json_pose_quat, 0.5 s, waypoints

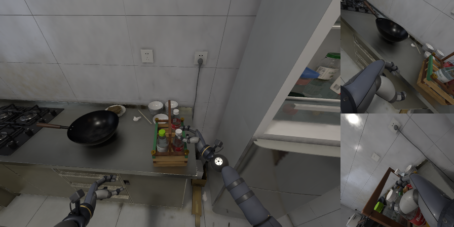R 571 -171 223, 49 87 0, 87 -49 1, 37, tips 14 21 124, 25 74 125, 6 72 125, -10 42 57, -22 41 51. L 426 152 133, 38 -77 -51, -81 -54 21, 57, tips 15 -11 125, 24 -82 126, 6 -83 126, -10 -40 66, -22 -39 59. Base. Head -13 39. Camera 134 -19 721, 76 -17 -63, -22 -98 0
{"right": {"position": [0.571, -0.171, 0.223], "rotation": [0.353, -0.609, -0.359, -0.613], "gripper": 0.037, "thumb": [0.014, 0.021, 0.124], "index": [0.025, 0.074, 0.125], "middle": [0.006, 0.072, 0.125], "ring": [-0.010, 0.042, 0.057], "little": [-0.022, 0.041, 0.051]}, "left": {"position": [0.426, 0.152, 0.133], "rotation": [0.309, 0.789, -0.366, 0.384], "gripper": 0.057, "thumb": [0.015, -0.011, 0.125], "index": [0.024, -0.082, 0.126], "middle": [0.006, -0.083, 0.126], "ring": [-0.010, -0.040, 0.066], "little": [-0.022, -0.039, 0.059]}, "base": [0.000, 0.000, 0.000], "head": [-0.218, 0.676]}

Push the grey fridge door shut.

{"right": {"gripper": 0.057, "thumb": [0.015, 0.010, 0.124], "index": [0.024, 0.082, 0.125], "middle": [0.006, 0.083, 0.125], "ring": [-0.010, 0.040, 0.064], "little": [-0.021, 0.039, 0.058]}, "left": {"thumb": [0.015, -0.010, 0.125], "index": [0.024, -0.083, 0.126], "little": [-0.021, -0.039, 0.059]}, "head": [-0.217, 0.675]}
